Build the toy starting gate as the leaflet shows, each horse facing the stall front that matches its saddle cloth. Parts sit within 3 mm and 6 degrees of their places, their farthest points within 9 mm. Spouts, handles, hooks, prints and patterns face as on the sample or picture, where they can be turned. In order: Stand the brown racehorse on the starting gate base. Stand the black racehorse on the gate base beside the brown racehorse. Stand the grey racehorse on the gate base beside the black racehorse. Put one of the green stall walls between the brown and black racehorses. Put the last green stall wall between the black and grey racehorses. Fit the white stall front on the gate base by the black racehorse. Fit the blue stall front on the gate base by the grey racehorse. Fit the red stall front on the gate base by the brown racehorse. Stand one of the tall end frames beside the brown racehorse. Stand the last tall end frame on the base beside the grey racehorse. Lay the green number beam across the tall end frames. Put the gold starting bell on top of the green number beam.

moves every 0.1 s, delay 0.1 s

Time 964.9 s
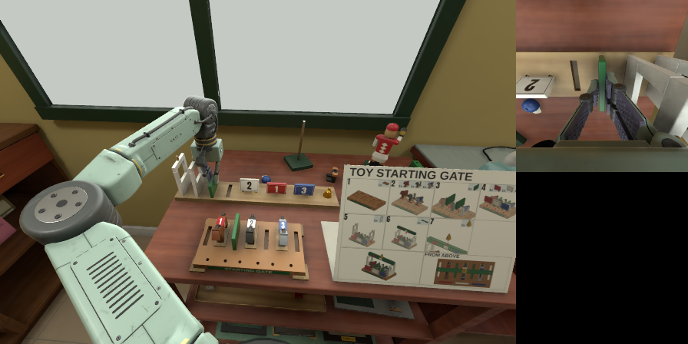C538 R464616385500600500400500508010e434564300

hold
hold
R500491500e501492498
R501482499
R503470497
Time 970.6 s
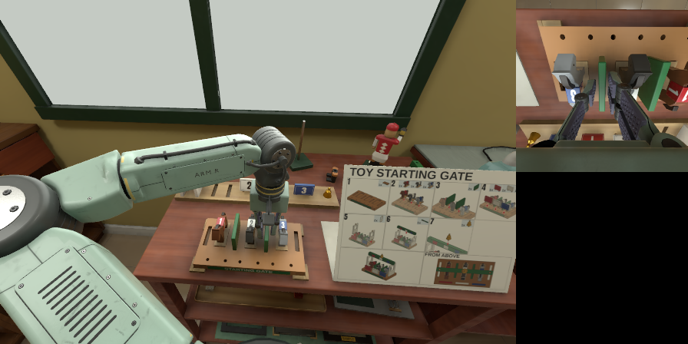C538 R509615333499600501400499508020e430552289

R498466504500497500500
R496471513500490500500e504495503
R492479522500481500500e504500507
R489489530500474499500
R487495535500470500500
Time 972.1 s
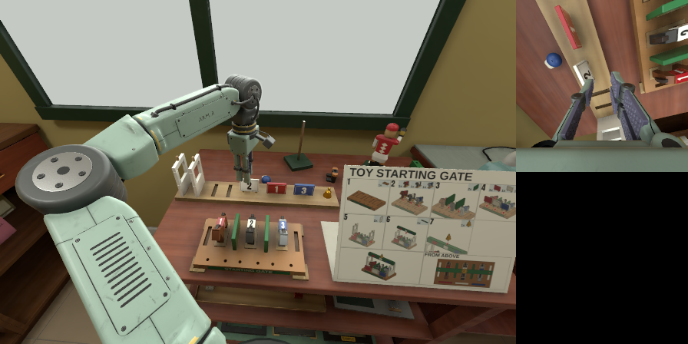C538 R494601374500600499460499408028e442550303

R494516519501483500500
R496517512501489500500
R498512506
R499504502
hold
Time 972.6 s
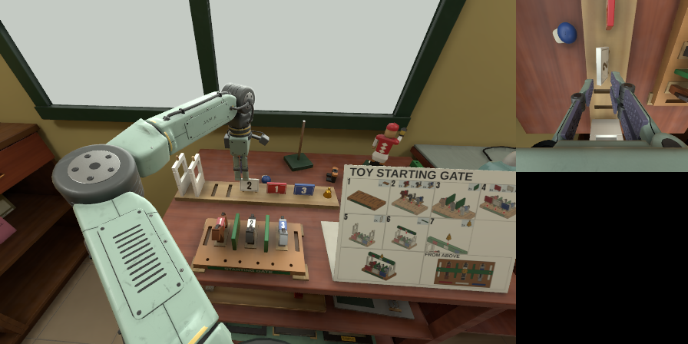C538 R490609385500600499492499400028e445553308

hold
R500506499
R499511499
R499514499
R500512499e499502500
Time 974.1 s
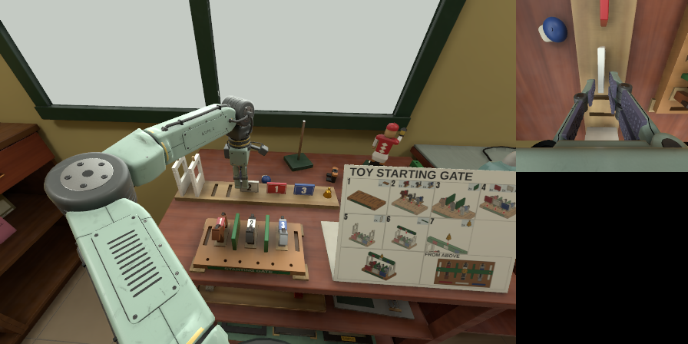C538 R490616383500600500493500400022e442555306

hold
R500500500500500500500
hold
hold
hold
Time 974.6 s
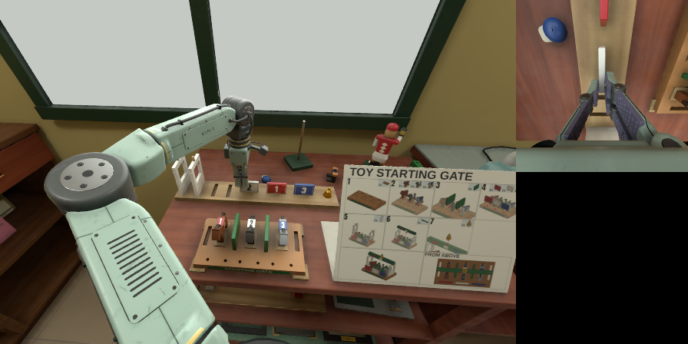C538 R490616383500600500492500400009e442555306

hold
hold
hold
hold
hold
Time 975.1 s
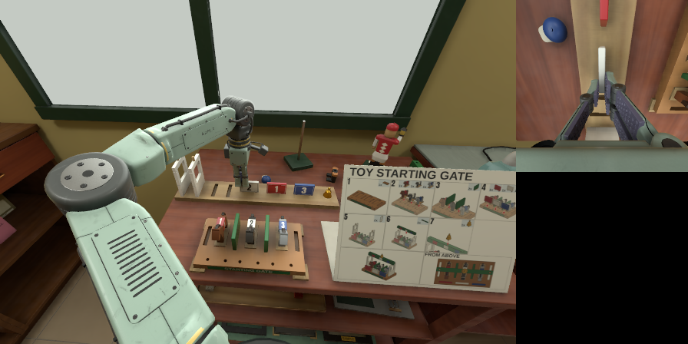C538 R490616383500600500492500400008e442555306

hold
R500491500
R500482498
R501473490
R501469480e495480485
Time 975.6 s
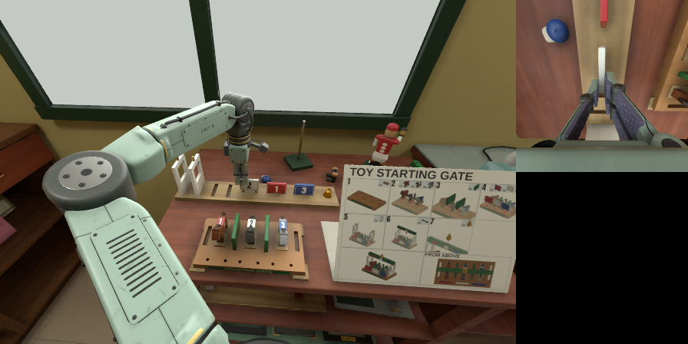C538 R490614383500600500492500400008e442554305

R501469466e487486478
R501471454e480494472
R501476449
R501477446
R501480445
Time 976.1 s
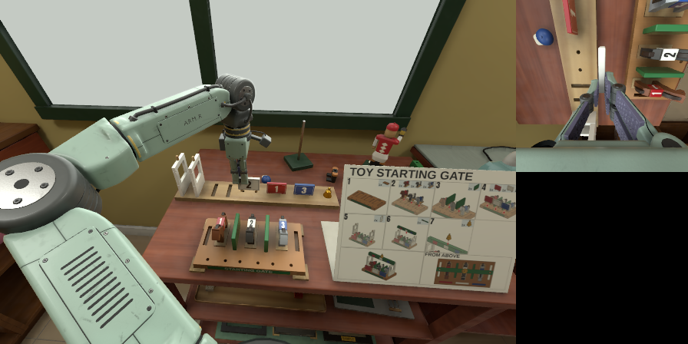C538 R490598364500600501492501400008e435548293

R501482445e485489463
R502484444
R502486442
R502493443
R501501447e488503464
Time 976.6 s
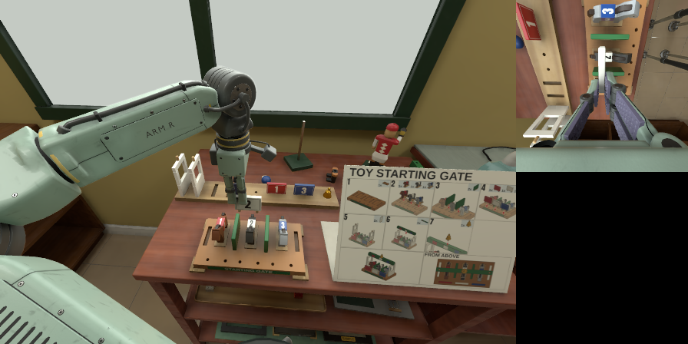C538 R491589335500600501492501400008e426544273

R501514459e490506472
R501525473
R501535487
R500540496
R500535499
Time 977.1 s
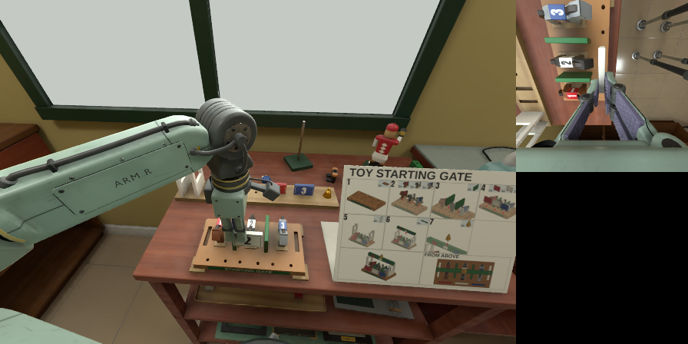C538 R491598317500600500492500400008e421548261

R500528500
R500515500
R500505500
hold
hold
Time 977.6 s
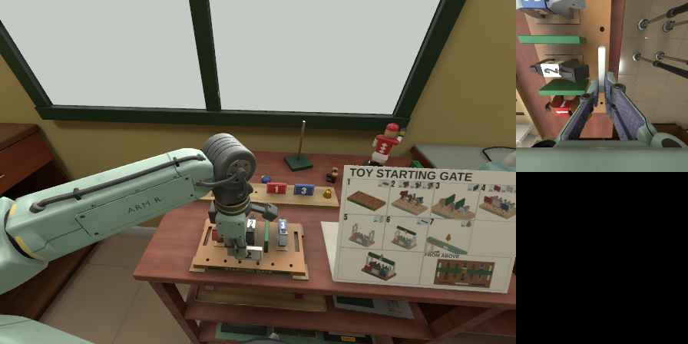C538 R491610316500600500492500400008e419553262

hold
R500502500
R500504500501501500500
R500506500
R500506500
R500505500
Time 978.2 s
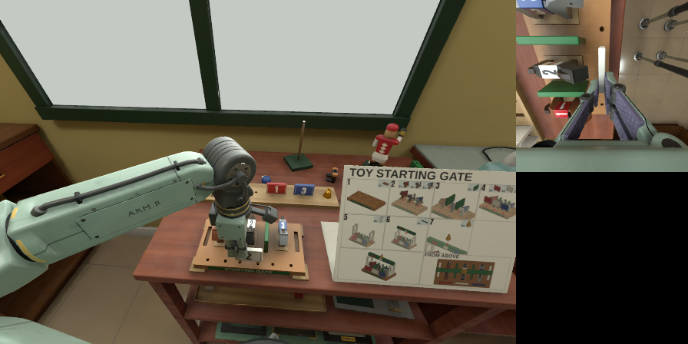C538 R491611316500600501492501400008e419554261

R500505500
R500505500
R500506500
R500506500
R500507499
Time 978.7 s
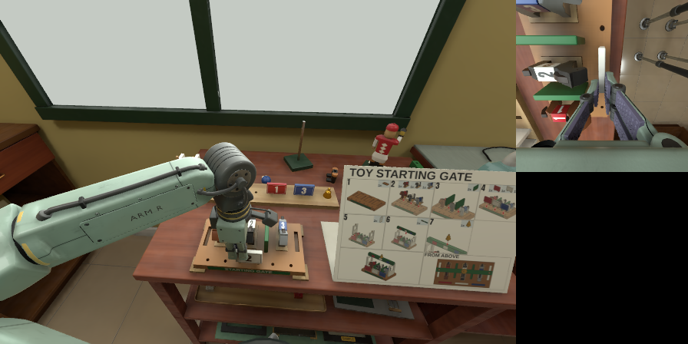C538 R491614317500600501492501400008e419555262

R500507499
R500508499
R500508500e501498500
R500510500e501499501
R500512500e500503502
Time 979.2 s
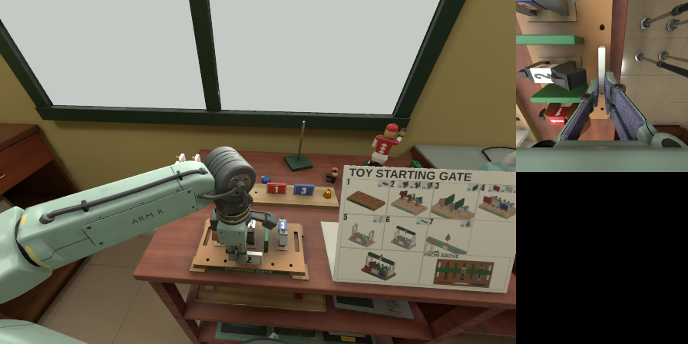C538 R491615317500600502492502400008e419555262

R500514500
R500501501500500500500
hold
hold
R500501500
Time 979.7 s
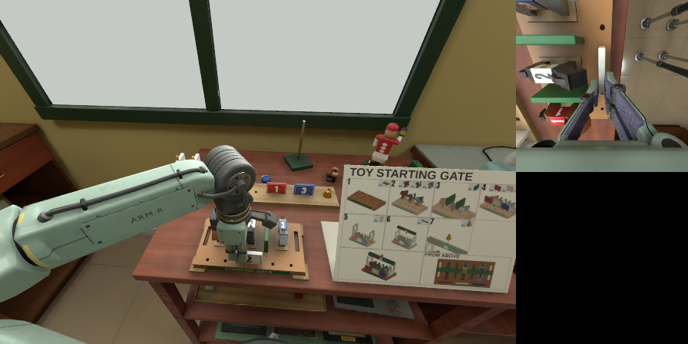C538 R491615316500600501491501400008e419555261

hold
hold
R500500500
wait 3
R500500500500500500510
R500500500500500500508
hold
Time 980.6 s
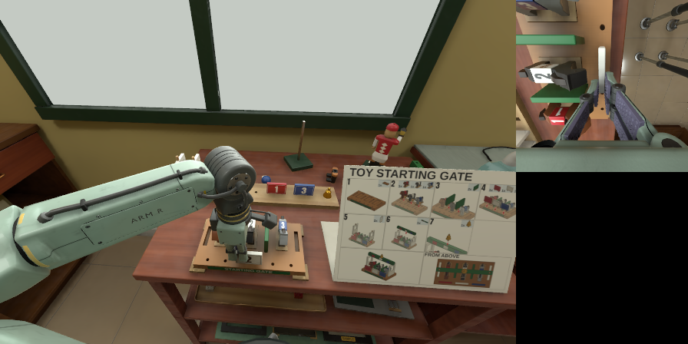C538 R491615317500600501492501400008e419555261

hold
hold
R500497500
R501492499
R502490498
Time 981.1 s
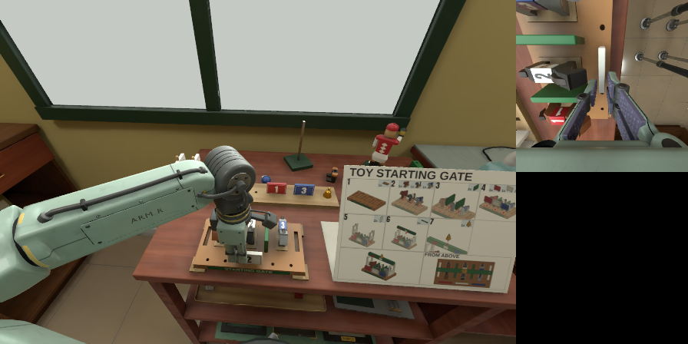C538 R491615317500600501492501400016e419555261

R504491498
R503495499
R501498500
hold
R500500500499500500484
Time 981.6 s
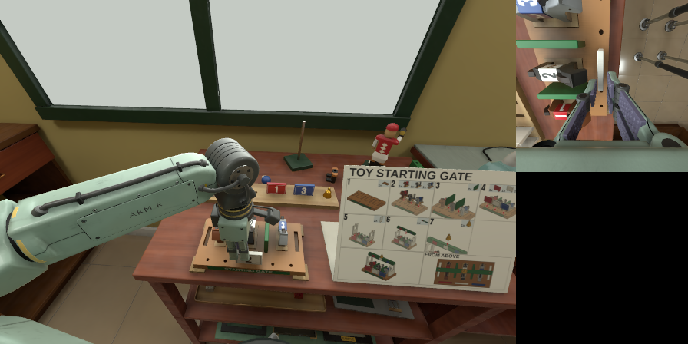C538 R492611316500600501492501400016e419553261

hold
hold
hold
hold
hold
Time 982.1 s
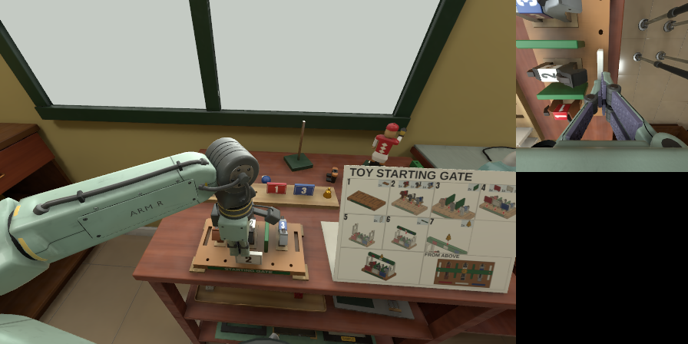C538 R492611316500600501492501400000e419553262

hold
R500502500
R500504500
R500506500
R500508500
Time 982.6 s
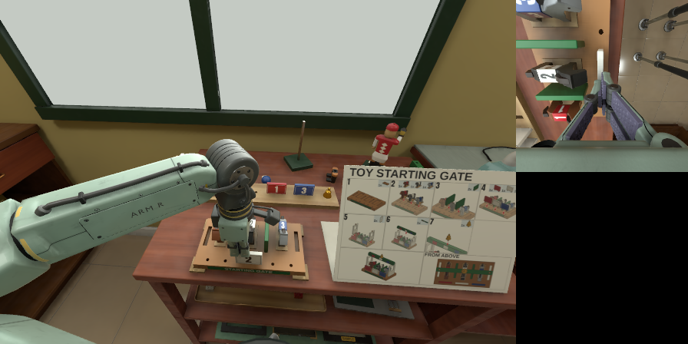C538 R492612316500600501492501400000e419553262

R500511500
R500514499
R500516499
R500517499
hold
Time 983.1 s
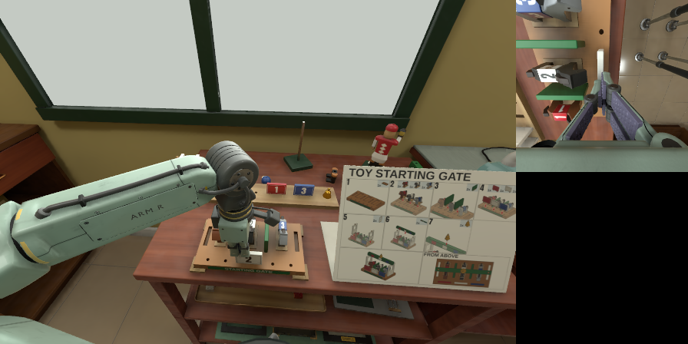C538 R492612317500600502492502400000e419554263

hold
R500506500
R500493500498500500520
R500475500
R502461501
R508466511e510478511
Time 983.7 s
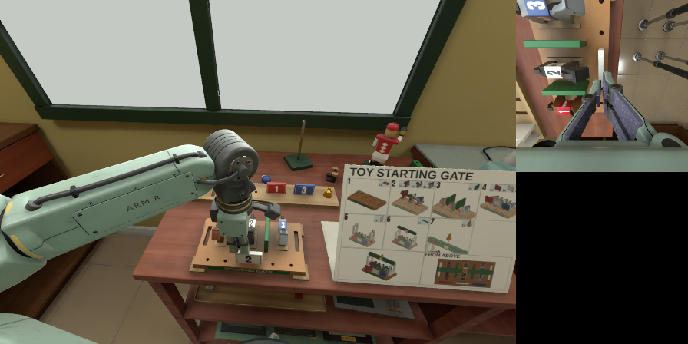C538 R492605316500600501492501400006e420552262

R516478523e515478526
R524488535e520484543
R530495542e520502557
R532500546e524506559
R532503546e527503552
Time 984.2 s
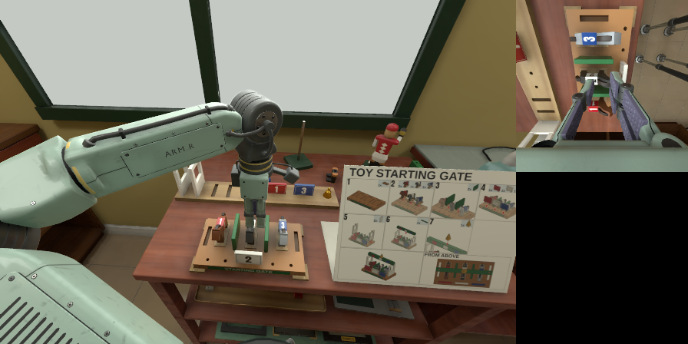C538 R502597329500600500492500400026e428545278

R532504547e531498547
R532505546501499500500e533498543
R532507546e534501540
R532508546e536504538
R532510546e537507536
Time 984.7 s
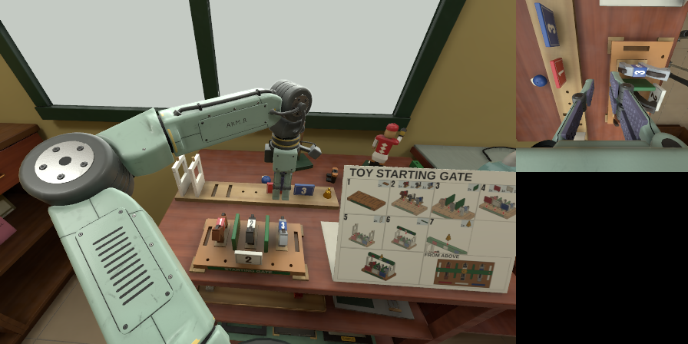C538 R520599355500600499493499400026e444546303

R531512546e538509534
R527514540
R524516535
R516517524501500500500
R510518516
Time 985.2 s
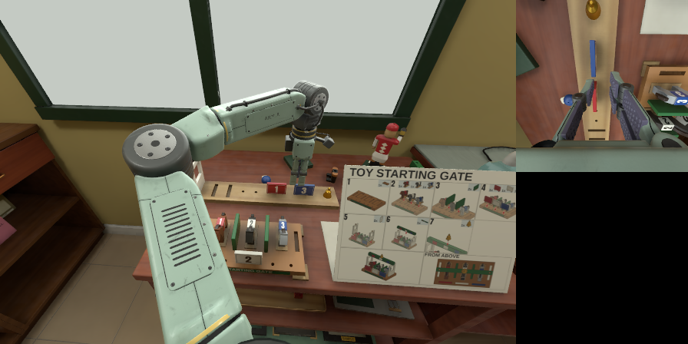C538 R535606376500600499493499400026e463551320

R504512508
hold
hold
R500500500
R500501500
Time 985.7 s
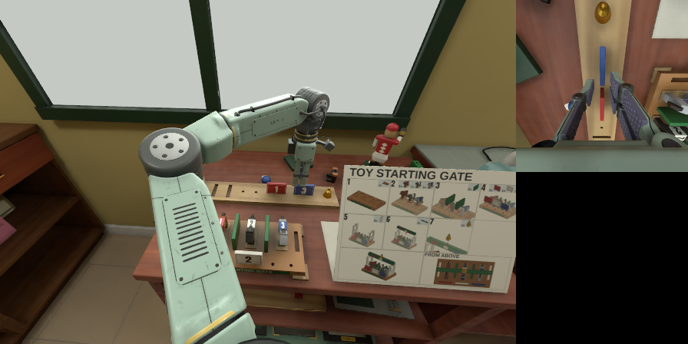C538 R537610379500600500493500400026e466554323

R500505499
R500510499
R500513499
R500513500e498503500
R500510500
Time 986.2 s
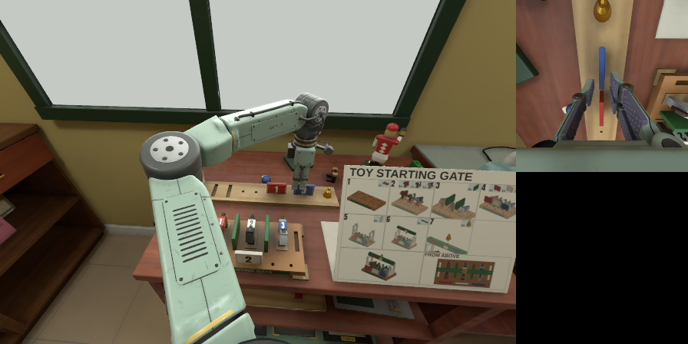C538 R537613379500600500493500400026e466556323

R500507500
R500504500
hold
hold
R500500500500501500474
hold
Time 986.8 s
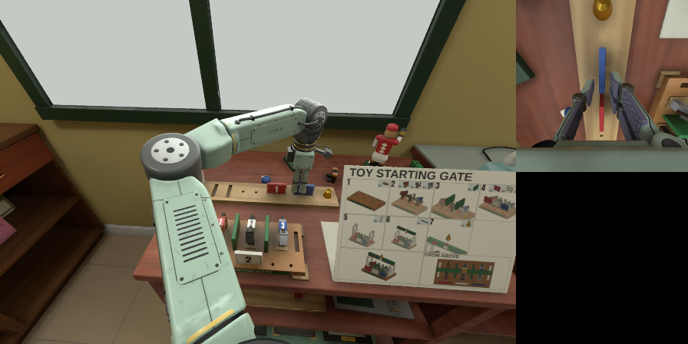C538 R537617379500600500493500400026e466557323

hold
hold
hold
hold
hold
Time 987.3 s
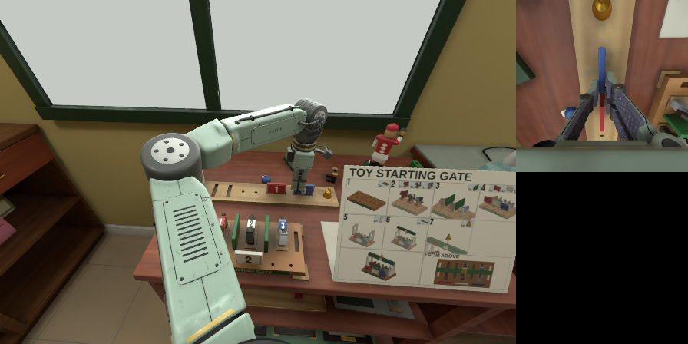C538 R537617379500600500492500400009e465557323

hold
hold
hold
hold
hold
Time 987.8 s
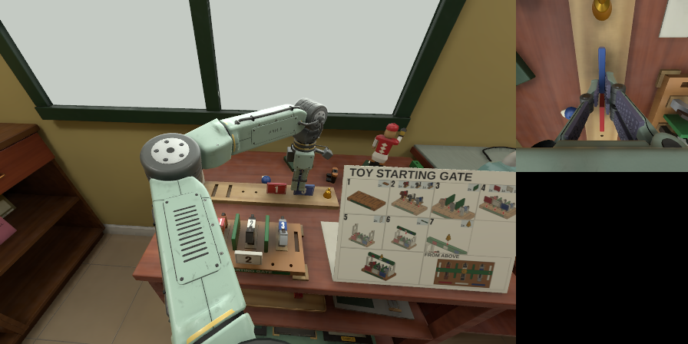C538 R537617379500600500492500400008e466557323

R500491500
R500480498
R497469492
R493463483e491479487
R488462470e482476480
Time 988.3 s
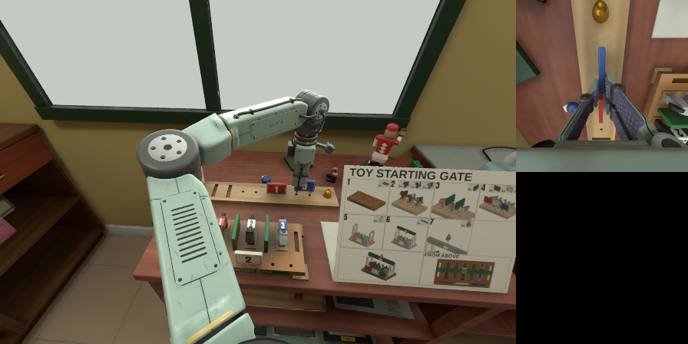C538 R536610377500600500492500400008e465554322

R485464460e476477475
R483469454e473481472
R482472452e472484470
R481474451e473486469
R481476450e474488468
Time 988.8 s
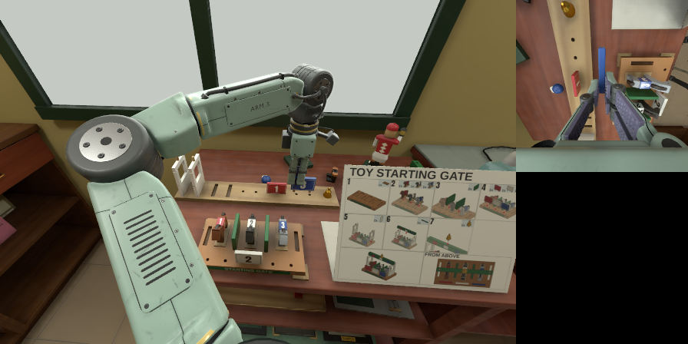C538 R528591357500600501492501400008e453542308

R481481448e474491466
R480486448e474495466
R480496448e473501466
R481509451e473508469
R484526459e476515475
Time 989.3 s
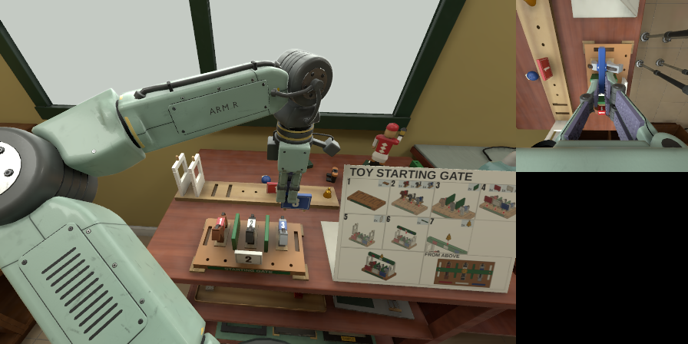C538 R518583330500600501492501400008e438538290

R488539468e479519482
R492545479e484520490
R496544488e489518496
R498538494e493515500
R499529498e496510501
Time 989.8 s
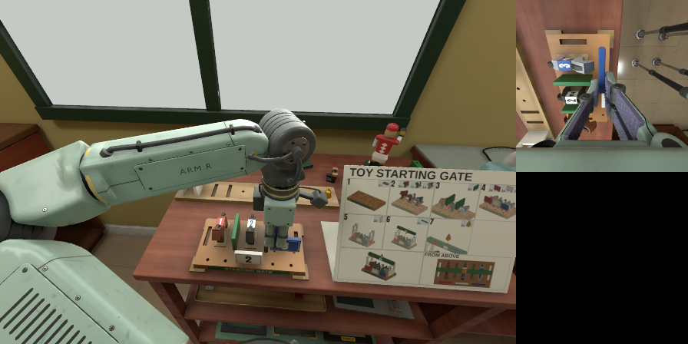C538 R512599316500600500492500400008e429547282

R500515500
hold
hold
hold
hold
R500500500
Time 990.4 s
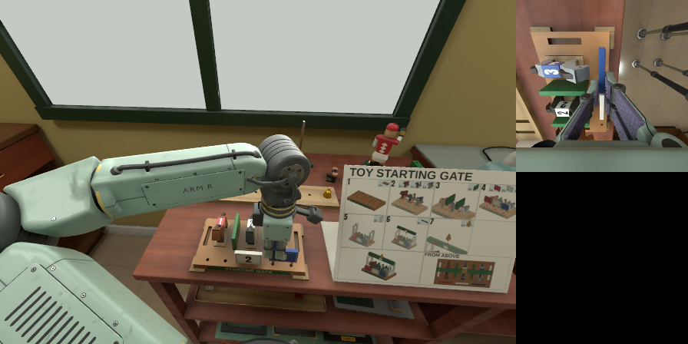C538 R512610315500600500492500400008e428550283

R500502500
R500504500
R500505500500499500500
R500506500
R500506499
R500505499
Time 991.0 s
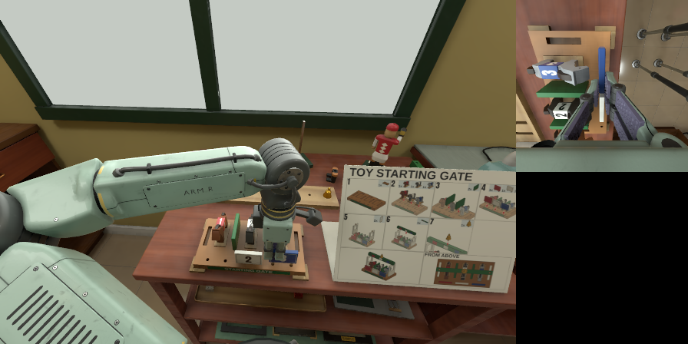C538 R512611315500600500492500400008e428550283

R500505500
R500505500
R500506500
R500506500
R500506500
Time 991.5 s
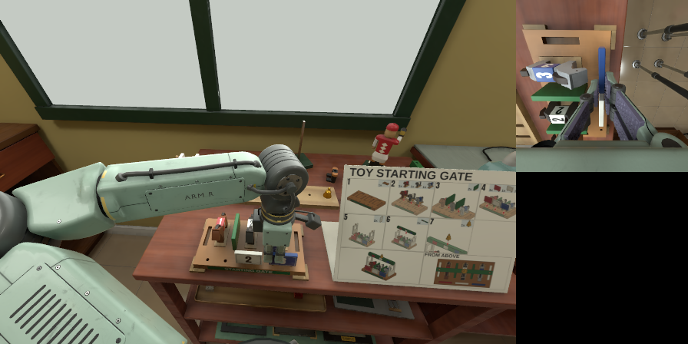C538 R512614315500600500493500400008e427551283

R500506500
R500507500
R500509500
R500512500
R500514500
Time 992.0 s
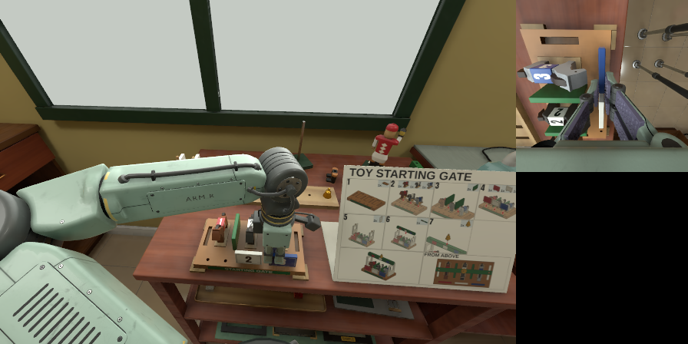C538 R512615315500600500493500400008e427552284

R500501501
hold
hold
R500501500
hold
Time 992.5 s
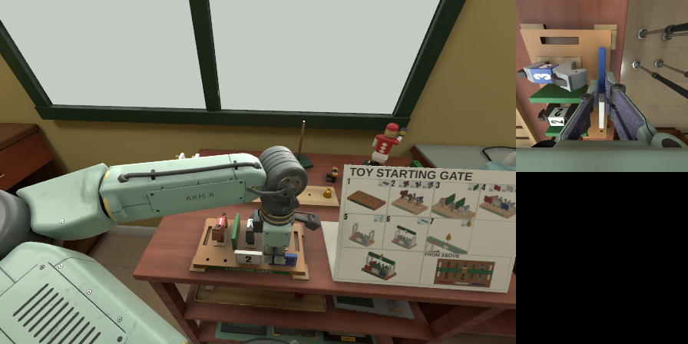C538 R512615315500600500493500400008e427552284

hold
R500500500
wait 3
R500500500500500500510
R500500500500500500508
hold
hold
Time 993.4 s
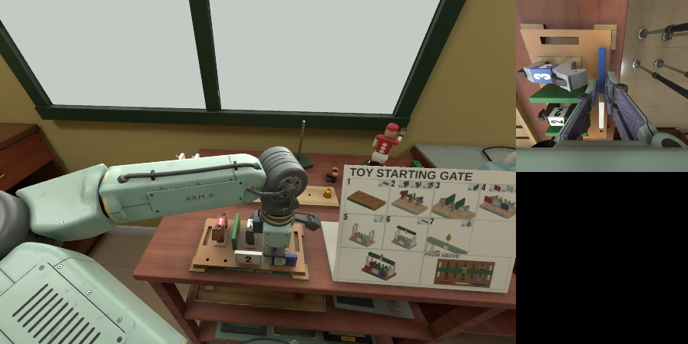C538 R512615315500600500493500400016e427552283

R500499500500500500510
R500490500
R500479500
R500468501
R500463504
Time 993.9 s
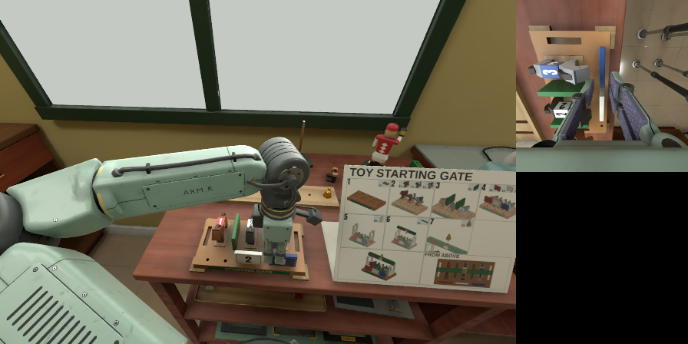C538 R512609315500600500492500400026e428550283

R500468517
R501477531
R501488544
R501495552500500500500
R501501555e516500525
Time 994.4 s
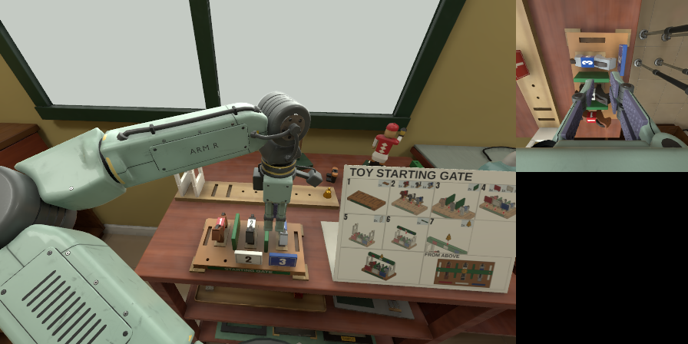C538 R512596329500600500493500400026e432546287

R501504557
R500507557
R500509555
R501511555e520509527
R501513554e522508526
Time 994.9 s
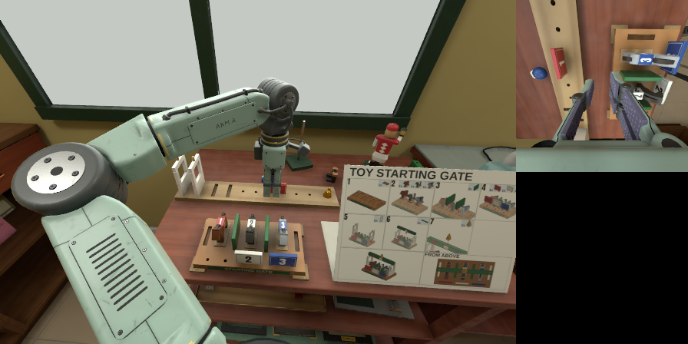C538 R513599358500600499493499400026e441549302

R501515548
R500517541
R500519530
R501520519
R501513509
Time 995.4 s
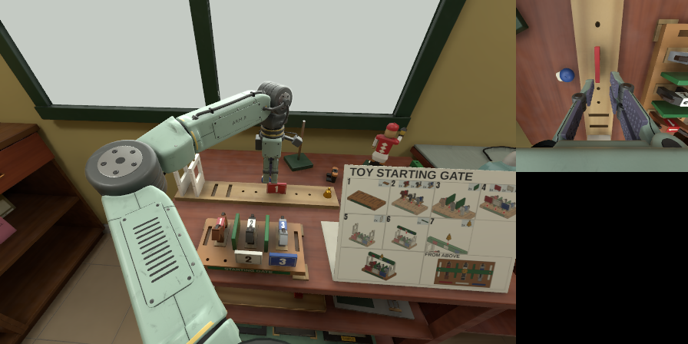C538 R513607379500600499493499400026e451555313

R500506503
hold
hold
R500505500
R500510500
